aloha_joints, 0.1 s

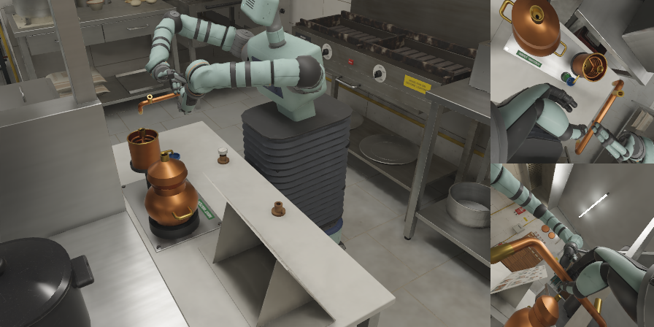R joints 120 57 -104 99 -115 -37 -124, 533 59 342, 11 79 -60, 1 61 80, 9, tips 12 27 104, 16 48 105, 4 49 104. L joints 125 78 -102 88 -48 79 -102, 557 158 368, -11 -98 -15, -16 -13 98, 35, tips 12 -16 104, 18 -63 105, 3 -63 105. Torso joints 154. Base. Camera 998 1372 927, -40 -74 -54, -87 50 -3
[2.185, 1.369, -1.783, 1.533, -0.830, 1.381, -1.774, 0.43, 0.012, -0.016, 0.104, 0.018, -0.063, 0.105, 0.003, -0.063, 0.105, 2.087, 0.996, -1.818, 1.730, -2.003, -0.645, -2.172, 0.11, 0.012, 0.027, 0.104, 0.016, 0.048, 0.105, 0.004, 0.049, 0.104, 0.154, 0.000, 0.000, 0.000]

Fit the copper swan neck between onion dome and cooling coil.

[2.172, 1.342, -1.785, 1.514, -0.780, 1.378, -1.724, 0.43, 0.012, -0.015, 0.104, 0.018, -0.063, 0.105, 0.003, -0.063, 0.105, 2.088, 0.976, -1.799, 1.708, -2.017, -0.711, -2.139, 0.00, 0.015, 0.057, 0.090, 0.017, 0.028, 0.095, 0.004, 0.040, 0.100, 0.154, 0.000, 0.000, 0.000]
